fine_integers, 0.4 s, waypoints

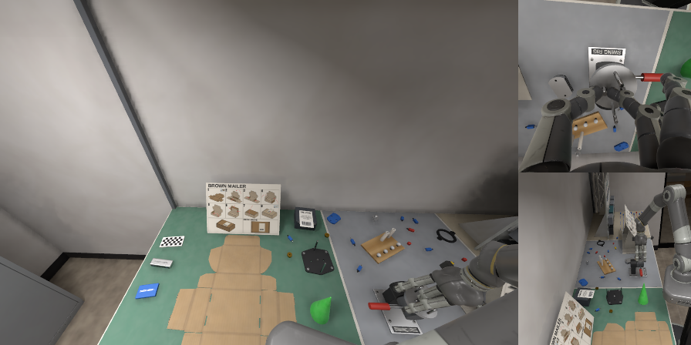R 379 -331 195, -2 6 -100, -25 97 7, 5, tips 0 -15 175, 30 97 176, 0 13 178, -30 94 176. Base. Camera 23 181 910, 75 22 -62, 28 -96 0
37947,-33100,19470,3910,-31069,-1028,517,0,-1521,17548,3034,9713,17564,0,1326,17801,-3034,9426,17639,0,0,0

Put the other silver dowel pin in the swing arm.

37942,-33107,19461,3910,-31067,-1029,1409,0,-2055,17550,3034,9674,17582,0,1731,17740,-3034,9497,17654,24,0,-9
